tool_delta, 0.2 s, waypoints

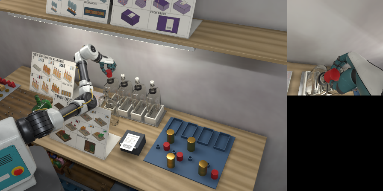R -304 1022 1460, -1 100 0, 82 1 58, 27, tips 11 26 124, 24 68 125, 6 69 125, -10 43 56, -22 41 51. Base. Camera 1328, -5 65 76, 100 8 0

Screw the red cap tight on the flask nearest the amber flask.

R497501503500500501485t510528490i498488496m499486495r500500500l500500500 B500500500
